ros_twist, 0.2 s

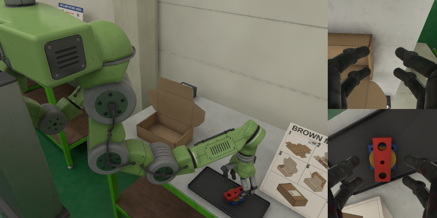R 425 -447 874, 0 0 -100, 46 89 0, 64, tips 19 -40 147, 18 40 147, -18 40 147, -18 -40 147. L 435 150 979, 25 0 -97, 0 100 0, 37, tips 18 26 147, 18 -27 147, -18 -26 147, -18 26 146. Base. Camera -230 -596 1614, 67 51 -54, 61 -79 0

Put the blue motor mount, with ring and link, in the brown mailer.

right_twist: {linear: {x: 0.001, y: 0.002, z: -0.122}, angular: {x: 0.00, y: 0.00, z: 0.00}}
right_gripper: {position: 0.064}
right_thumb: {thumb_x: 0.000, thumb_y: 0.000, thumb_z: 0.000}
right_index: {index_x: 0.000, index_y: 0.000, index_z: 0.000}
right_middle: {middle_x: 0.000, middle_y: 0.000, middle_z: 0.000}
right_ring: {ring_x: 0.000, ring_y: 0.000, ring_z: 0.000}
left_twist: {linear: {x: 0.000, y: 0.000, z: 0.000}, angular: {x: 0.00, y: 0.00, z: 0.00}}
left_gripper: {position: 0.036}
left_thumb: {thumb_x: 0.000, thumb_y: 0.000, thumb_z: 0.000}
left_index: {index_x: 0.000, index_y: 0.000, index_z: 0.000}
left_middle: {middle_x: 0.000, middle_y: 0.000, middle_z: 0.000}
left_ring: {ring_x: 0.000, ring_y: 0.000, ring_z: 0.000}
cmd_vel: {linear: {x: 0.000, y: 0.000}, angular: {z: 0.00}}
